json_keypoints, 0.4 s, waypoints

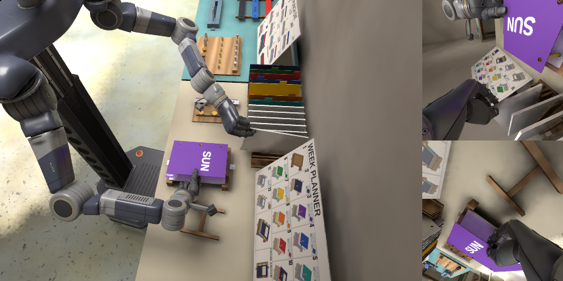R 487 -147 97, -14 99 -10, 2 -10 -100, 0, tips 15 40 123, 24 52 125, 6 51 125, -10 43 56, -22 42 51. L 643 17 188, 85 15 -50, -18 98 0, 0, tips 14 -40 125, 23 -54 126, 1 -54 125, -10 -40 62, -21 -40 56. Base. Camera 694 -528 956, -19 52 -84, 96 28 -5
{"right": {"points": [504.0, -264.8, 108.1, 487.2, -145.6, 106.5, 487.6, -147.5, 86.6], "thumb": [15.4, 40.3, 123.4], "index": [23.9, 51.6, 124.9], "middle": [6.1, 51.5, 124.7], "ring": [-10.1, 43.1, 55.8], "little": [-22.1, 42.3, 50.8]}, "left": {"points": [540.3, -1.0, 248.7, 640.8, 27.0, 188.5, 644.3, 7.3, 188.5], "thumb": [14.4, -39.9, 124.5], "index": [23.1, -53.8, 125.7], "middle": [1.0, -54.0, 124.9], "ring": [-9.9, -40.4, 62.5], "little": [-21.0, -40.0, 56.3]}, "base": [0.0, 0.0, 0.000]}

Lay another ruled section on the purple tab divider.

{"right": {"points": [507.3, -263.6, 104.2, 487.0, -144.9, 102.3, 487.5, -146.8, 82.4], "thumb": [18.1, 58.4, 115.7], "index": [21.5, 42.9, 121.2], "middle": [5.3, 42.6, 119.9], "ring": [-10.2, 43.3, 55.7], "little": [-21.7, 42.2, 50.7]}, "left": {"points": [539.6, -1.1, 353.7, 640.2, 27.3, 293.8, 643.8, 7.0, 293.8], "thumb": [19.0, -71.8, 108.9], "index": [19.7, -37.0, 117.8], "middle": [4.6, -40.6, 117.3], "ring": [-9.9, -40.5, 58.4], "little": [-21.0, -40.2, 53.5]}, "base": [0.0, 0.1, 0.000]}
